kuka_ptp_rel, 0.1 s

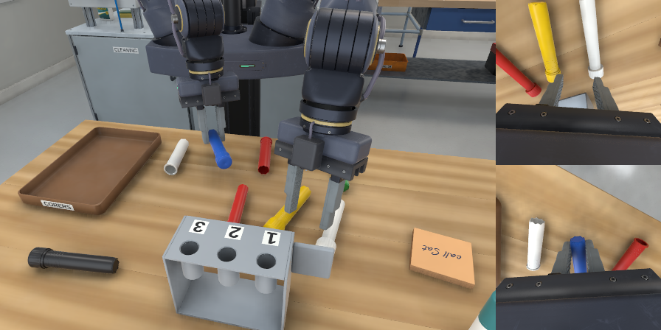R joints -39 60 -20 93 -3 31 9, 487 14 40, 12 5 -99, -35 94 0, 21. L joints 7 71 19 42 -38 58 -24, 722 186 60, 23 -10 -97, 58 81 6, 46. Torso joints 533. Camera 1077 134 389, -81 -7 -58, -7 100 -2

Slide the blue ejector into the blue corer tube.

R: PTP_REL {A1 0.27, A2 0.78, A3 0.10, A4 -0.14, A5 0.02, A6 -0.69, A7 0.01}
R: GRIP(0.0)
L: PTP_REL {A1 0.17, A2 1.07, A3 -0.27, A4 -2.49, A5 0.75, A6 0.02, A7 2.70}
